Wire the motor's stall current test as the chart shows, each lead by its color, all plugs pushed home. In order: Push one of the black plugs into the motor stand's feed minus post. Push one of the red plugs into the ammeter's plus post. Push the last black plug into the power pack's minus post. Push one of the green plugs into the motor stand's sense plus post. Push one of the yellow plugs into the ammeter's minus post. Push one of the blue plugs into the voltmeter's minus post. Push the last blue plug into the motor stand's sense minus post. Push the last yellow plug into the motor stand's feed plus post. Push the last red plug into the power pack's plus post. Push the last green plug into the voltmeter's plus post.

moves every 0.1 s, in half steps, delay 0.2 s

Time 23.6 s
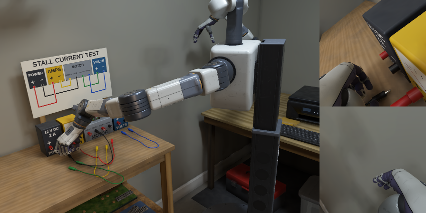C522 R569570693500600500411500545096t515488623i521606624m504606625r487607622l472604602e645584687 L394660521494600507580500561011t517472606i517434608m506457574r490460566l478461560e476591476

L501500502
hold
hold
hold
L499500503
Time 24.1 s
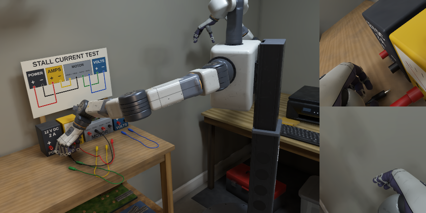C522 R569570692500600500411500545096t515488623i521606624m504606625r487607622l472604602e645584687 L394661520494600507580500561011t517472606i517434608m506457574r490460566l478461560e476591476

hold
Lt501500500
L500500500
hold
L500502500t501495500i501505500
L502514499502502499500t500495500
L504528499i501505500
L503528497500502500500i500505500
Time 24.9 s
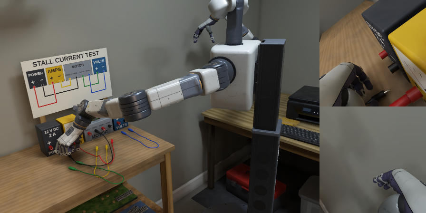C522 R569570692500600500411500545096t515488623i521606624m504606625r487607622l472604602e645584687 L394661521494600508580500561010t517471607i518435608m506457574r490460566l478461560e476591476

L502516499t500499500i500505500
L500506500t500498500i500505500
Lt501500500i500501500
Lt501493496i502508496m500500499r500500499l501499499
L502502499t502485492i503515491m500500497r500500497l501500497
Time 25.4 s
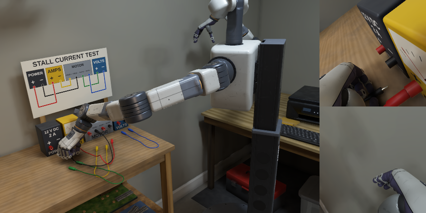C522 R569570692500600500411500545096t515488623i521606624m504606625r487607622l472604602e645584687 L395664520494599508580500560002t517466606i518443608m506457574r490460566l478461560e476593476

L502480499502500499500t502480488i504519487l501500497e500482494
L500454500502496499500m500500497r500500497l501500497
L491424499501486497500t503480489i504518488m500500497r500500497l501500497
L485422499502478495500t503481489m500500497r500500497
L481462500502482495500m500500497r500500497l500500498
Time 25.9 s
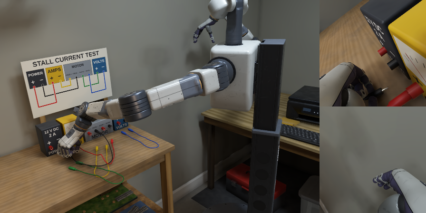C522 R569570692500600500411500545096t515488623i521606624m504606625r487607622l472604602e645584688 L395661520494599509580499560000t517464605i519445607m507457571r490460563l479461557e476590475

L482514504501490497500
L488532502m500500497r500499497l500499498
hold
Lm500500497
Lm500499498r499499499l500499499
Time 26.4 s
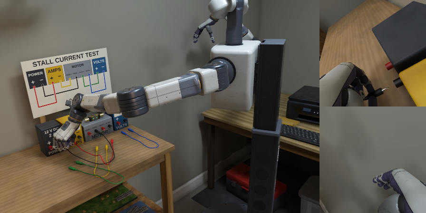C522 R569570692500600500411500545096t515488623i521606624m504606625r487607622l472604602e645584688 L391655521496599509572497569000t517464605i519445607m507456566r491460558l479461553e474589480

hold
hold
Lr500498499l500499499
L499502498
hold
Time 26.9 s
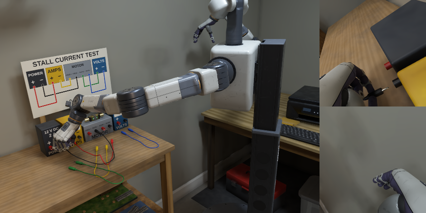C522 R569570692500600500411500545096t515488623i521606624m504606625r487607622l472604602e645584688 L391655521495599509572497569000t517464605i519445607m507455563r490458557l479459552e474589480

L499500498
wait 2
L496500508500494500500
L492500513500490500500
L488502519500492500500
L488502519500494500500
L488500519500494500500
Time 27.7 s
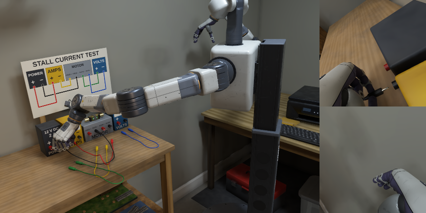C522 R569570692500600500411500545096t515488623i521606624m504606625r487607622l472604602e645584688 L390655522495599509570497572000t517464605i519445607m507455563r490457556l478458551e472590483

L490498519500492500500
L488498521501490502500
L488498526500490500500
L487498528500490500500
L487498530500490500500
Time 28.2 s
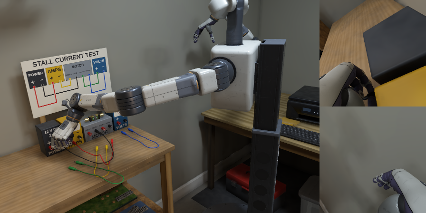C522 R569570692500600500411500545096t515488623i521606624m504606625r487607622l472604602e645584688 L388656525494599509564497577000t515463605i519444607m507455563r490457556l478458551e470591490

L487498530501490502500
L490498531501492502500
L490498531
hold
hold
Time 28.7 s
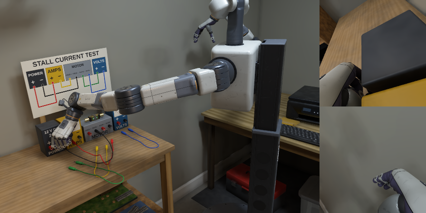C522 R570570692500600500411500545096t515488623i521606624m504606625r487607622l472604602e645584688 L387656527493599508557498582000t513462604i519444608m507455563r490457556l478458551e469592495

hold
L496498512t504491496i502511494
L499500498t501500500i500501500
L499500498t500502500i500498500
L500498500t500504500i500497500
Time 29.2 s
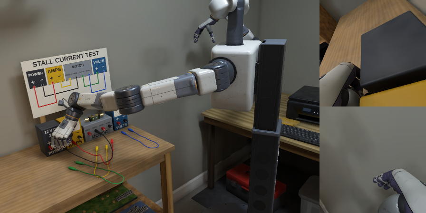C522 R570570692500600500411500545096t515488623i521606624m504606625r487607622l472604602e645584688 L386656527493599508557497582000t511462604i518443608m507455563r490457556l478458551e469592495

L500490500t501509502i499492499m500501503r500501502l500501501e499488498
L502478495t504509503i499492499m500500506r500503503l501503503
L510464481500498500500t505504501m500501507r500501505l501502505
L519460464500494500500i500499500m500500506r500501503
L529470439498486501500t502499500m500500505r500500502l500500502
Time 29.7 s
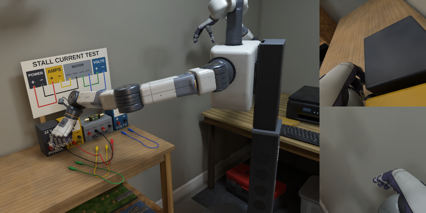C522 R569570692500600500411500545096t515488623i521606624m504606625r487607622l472604602e645584688 L387652526493599508557497582013t515472607i517433608m507456569r490459559l479461554e470589491

L538488421498480501500r500500502l500500502
L542508413496476501500t501500500r500500502
L536524422496480501500r500500502l500500502
L524542449498488501500r500500502e515506469
L509552478r500500502l500500502
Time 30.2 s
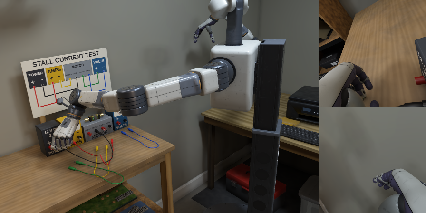C522 R569570692500600500411500545096t515488623i521606624m504606625r487607622l472604602e645584688 L395649510491599505545500589011t517472606i518434608m507456574r490459563l478461557e474587479

L501550497r500500502
L501546502l501500501
L501538504r500501501
L506532506
L515520514
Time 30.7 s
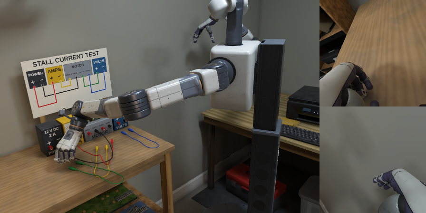C522 R569570692500600500411500545096t515488623i521606624m504606625r487607622l472604602e645584688 L397660505491599504542500591011t517472606i518434608m507456574r490459565l479461559e476591476

L524508519
L529502511
L533500497
L536500487
L535500484
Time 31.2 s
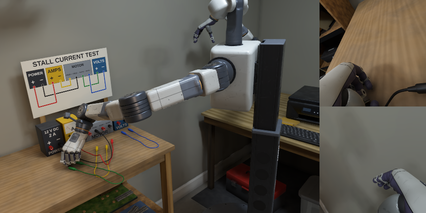C522 R569570693500600500411500545096t515488623i521606624m504606625r487607622l472604602e645584688 L402664508490599504542500591011t517472606i518434608m507456574r490460566l479461559e476592476

L533500484
L529500486
L520500491
hold
hold
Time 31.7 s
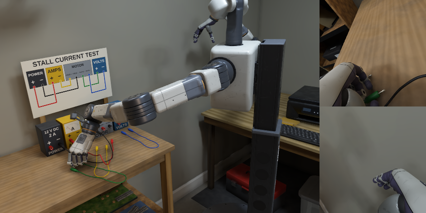C522 R569570692500600500411500545096t515488623i521606624m504606625r487607622l472604602e645584688 L409664504490599504542500591011t517472606i518434608m507456574r490460566l479461559e480592468

hold
L501502502499500498500t500495500i500505500
L501506502
L501508502i501505500
L500508500i501505500
Li501505500
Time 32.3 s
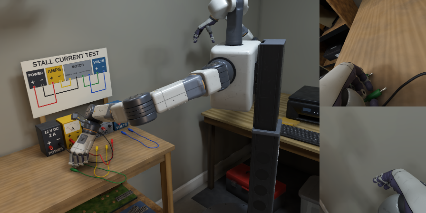C522 R569570692500600500411500545096t515488623i521606624m504606625r487607622l472604602e645584688 L410664504491600504542500591005t518468606i518438608m507456574r490460566l479461559e480592468

L500506500t500498500i500505500
Lt500497500i500502500
Lt501493497i501507497m500500499r500500499l500500499
Lt502485492i503514491m500500497r500500497l500500497
Lt502479487i504519486
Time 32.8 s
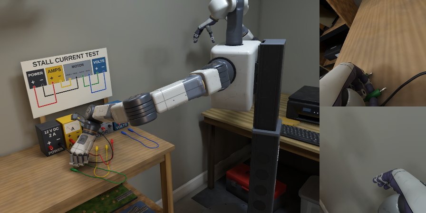C522 R569570692500600500411500545096t515488623i521606624m504606625r487607622l472604602e645584688 L410665504491599504542500591002t518466606i518443608m507456574r490460566l479461559e480592468

Li504519487m500500497r500500497l501500497
Lt503481489i504518488m500500497r500500497
Lm500500497r500500497l501499498
L500492500i504519488m500500497r500500497l500500498e498490501
L500470500
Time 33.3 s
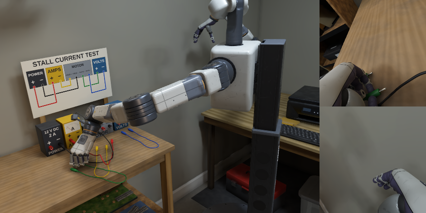C522 R569570692500600500411500545096t515488623i521606624m504606625r487607622l472604602e645584688 L410665504491600504542500591000t517463605i519444607m507456569r490460561l479461555e480592468

L501438502500502500500t503481489m500500497r500499497l500500498
L505410507500504500500
L515412531498508501500m500500497
L529438564498516501500m500499498r499499499l500499499
L541470594496522501500e485490522
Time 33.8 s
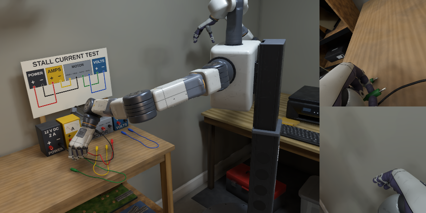C522 R569570692500600500411500545096t515488623i521606624m504606625r487607622l472604602e645584688 L411652505491600504544500590000t517463605i519444608m507456565r491459557l479460552e481587466

L546488607497524503500e477492536
L549498608497524503500i504520486r500498499l500499499
L551500607497526503500
L551500609497526503500
L551502607497522503500
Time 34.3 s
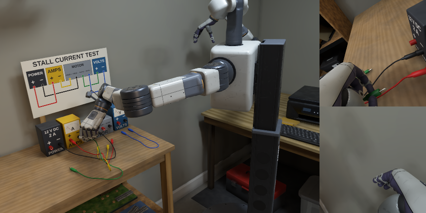C522 R569571692500600500411500545096t515488623i521606624m504606625r487607622l472604602e644584688 L420646525489599503558503581000t517463605i519445608m507455563r490458556l478459551e477586472

L547510604496518501500e471508569
L540524596498512501500e473510575
L529538575500508500500e482522564
L515550541e491528541
L503542514
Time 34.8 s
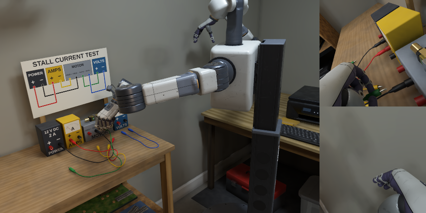C522 R569570692500600500411500545096t515488623i521606624m504606625r487607622l472604602e645584688 L432649553488599502571507570000t517464605i519445608m507455563r490457556l478458551e470589490

L498526501
hold
hold
hold
hold
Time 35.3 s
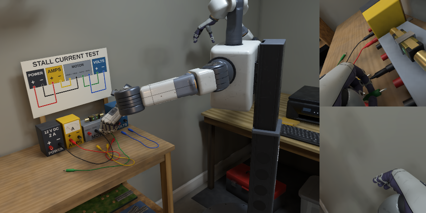C522 R569570692500600500411500545096t515488623i521606624m504606625r487607622l472604602e645584688 L433656556488599503572507569000t517464605i519445608m507455563r490457556l478458551e470592493

hold
hold
hold
hold
hold
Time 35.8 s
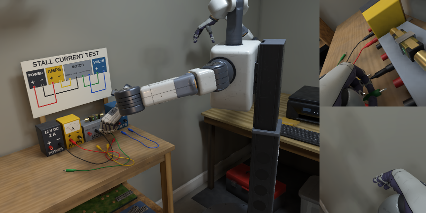C522 R569570692500600500411500545096t515488623i521606624m504606625r487607622l472604602e645584688 L433656556488599503572507569000t517464605i519445608m507455563r490457556l478458551e470592492

L493500509498494501500
L486500520497490499500
L483500525497490499500
L484500521500494500500
L489500517500494500500
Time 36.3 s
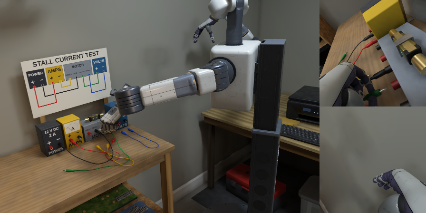C522 R569570692500600500411500545096t515488623i521606624m504606625r487607622l472604602e645584688 L432656558488599501569507572000t517464605i519445608m507455563r490457556l478458551e469593497

L488500515500492500500
L487500517500490500500
L486500522501490502500
L486502522500490500500
L486500522502490499500
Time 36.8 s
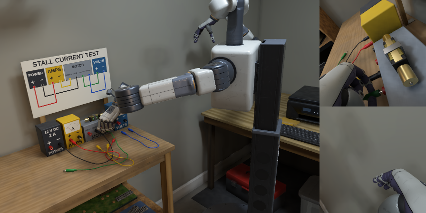C522 R569570692500600500411500545096t515488623i521606624m504606625r487607622l472604602e645584688 L429655562488599500564507577000t515463605i519445608m507455563r490457556l478458551e468594503

L485500524502490499500
L486500526503492501500
L487500524500496500500
hold
hold
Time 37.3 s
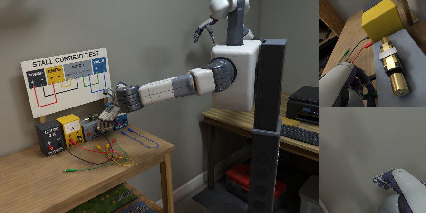C522 R570570692500600500411500545096t515488623i521606624m504606625r487607622l472604602e645584688 L428656563488599500557507582000t513462604i519444608m507455563r490457556l478458551e468595507

hold
hold
L496500508t504490495i502511494
L499500498t501500500i500501500
L499500498500500500500t500502500i500498500
L499498498t500504500i500497500
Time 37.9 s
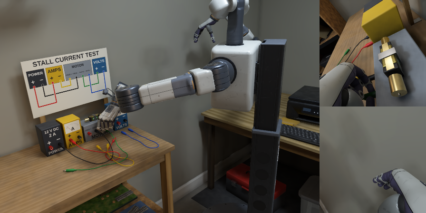C522 R570570692500600500411500545096t515488623i521606624m504606625r487607622l472604602e645584688 L428656563488599500556507582000t512462605i519444608m507455563r490457556l478458551e468595506

L499490498t501509501i499491499m500501503r500501502l500501501e498488501
L501476496t503509502i498490499m500501506r500503503l501503503
L500458483t504504501i498491499m500500506r500502506l501502505
L499450468502498499500i499498500m499500506r500501504
L491460439504496499500t502499500i500502500m499500505l500500502
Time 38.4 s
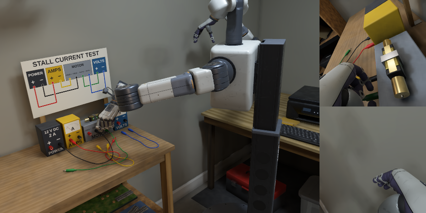C522 R569570692500600500411500545096t515488623i521606624m504606625r487607622l472604602e645584688 L428653563488599500556507582011t513472606i518435608m507456566r490459558l478460552e467593505

L483478410505492496500r500500502l500500502
L477498393507490495500m500500502e521488410
L477512398507488495500r500500502e525492415
L484542425505492496500t501500500r500500502l501500502e521508444
L491568457503494497500m500500501r500500502e512522474
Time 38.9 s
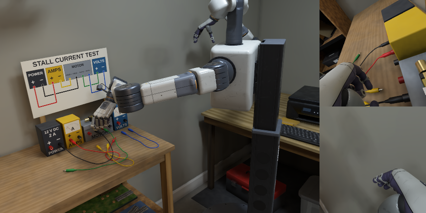C522 R569570692500600500411500545096t515488623i521606624m504606625r487607622l472604602e645584688 L425646547490599502553503585012t517472606i517434607m506456573r490460563l478461557e470589490

L496576482r500500502l500500502
L499558496
L500534500
hold
hold
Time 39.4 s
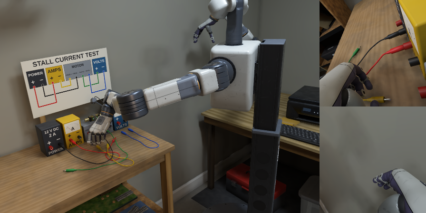C522 R569570692500600500411500545096t515488623i521606624m504606625r487607622l472604602e645584688 L423660536492600505549500587011t518472606i517434607m506457574r490460566l478461560e473594483

hold
hold
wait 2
L501498502
hold
hold
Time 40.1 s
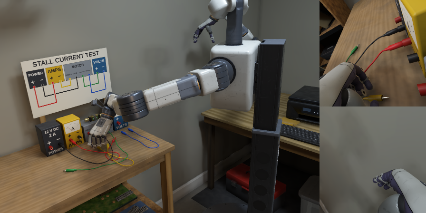C522 R569570692500600500411500545096t515488623i521606624m504606625r487607622l472604602e645584688 L423661536491600505549500587011t518472606i517434607m506457574r490460566l478461560e473594483

hold
L500514500500498500500t500495500i501505500
L500528500
L500528500500498500500i501505500
L498516501i500505500
L500506500t500499500i500505500
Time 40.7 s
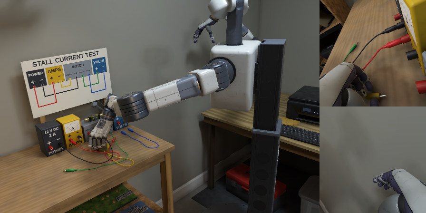C522 R569570692500600500411500545096t515488623i521606624m504606625r487607622l472604602e645584688 L423664537491600505548500588005t518468606i518438608m506457574r490460566l478461560e473595484

Lt500498500i500504500
Lt501498499i501504499
L500502500t501489494i502511494m500500497r500500498l501499498
L500486500t502481490i504518489r500500497
L500466500t502480489i504518488m500500497l501500497
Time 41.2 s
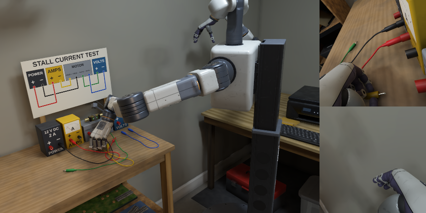C522 R569570692500600500411500545096t515488623i521606624m504606625r487607622l472604602e645584688 L423665537491599505548500588000t518465605i519443607m506457573r490459565l479461559e473596484

L497442499499510503500t502481489i504518488m500500497r500500497l500500497
L493432498497522503500t502481489m500500497r500500497e503466480
L478438497495530504500m500500497r500500497l500500498e503464480
L460456495493532505500m500500497r500500497l501499498
L443484495493532505500
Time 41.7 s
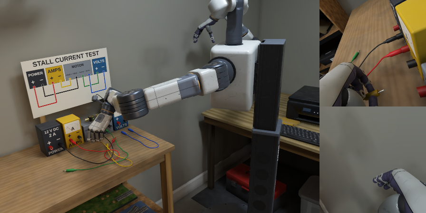C522 R569570692500600500411500545096t515488623i521606624m504606625r487607622l472604602e645584687 L421652536490599504558502582000t518463605i519444607m506456568r490460561l479460555e473590480

L434506494495528504500i504519487m500500497r500499497l500499498
L450526496497518503500
L473532501
L491524503m500499498r499499499l500499498
hold
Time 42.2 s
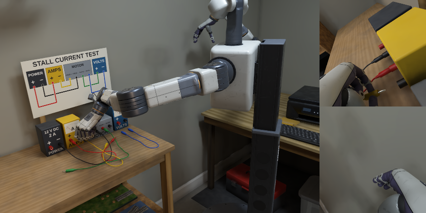C522 R569570692500600500411500545096t515488623i521606624m504606625r487607622l472604602e645584688 L410653535488599502572507569000t518463605i519444607m506456564r490459557l479459552e473589480

L498502501
Lr500499499
hold
hold
hold
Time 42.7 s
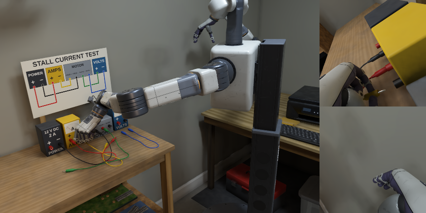C522 R569570692500600500411500545096t515488623i521606624m504606625r487607622l472604602e645584688 L409655536488599502572507569000t518463605i519444607m506455563r490457556l478458551e473591481

hold
hold
hold
hold
hold
